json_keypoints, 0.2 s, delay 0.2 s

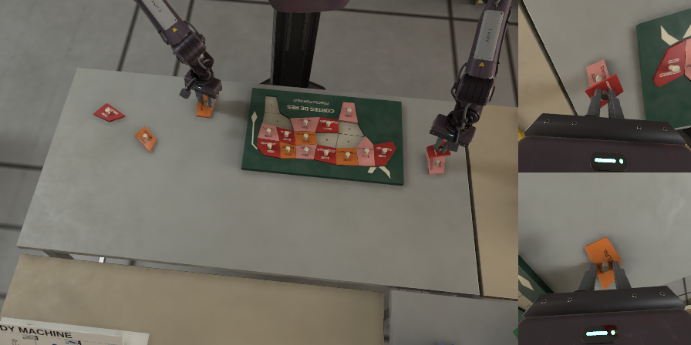R 277 -338 29, 0 0 -100, -50 -87 0, 30. L 521 380 85, 0 0 -100, -48 -88 0, 12. Base. Camera 1201 -224 1345, -44 3 -90, 6 100 1
{"right": {"points": [277.0, -338.7, 148.7, 289.3, -316.4, 28.7, 264.2, -359.9, 28.6]}, "left": {"points": [521.0, 380.5, 204.7, 513.2, 366.2, 84.7, 528.8, 394.6, 84.6]}, "base": [0.0, 0.0, 0.000]}

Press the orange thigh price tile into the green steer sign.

{"right": {"points": [276.1, -338.6, 142.6, 281.6, -329.6, 22.7, 271.4, -347.1, 22.6]}, "left": {"points": [520.8, 380.6, 204.9, 515.9, 371.3, 84.9, 525.7, 389.2, 84.8]}, "base": [0.2, -0.1, 0.000]}
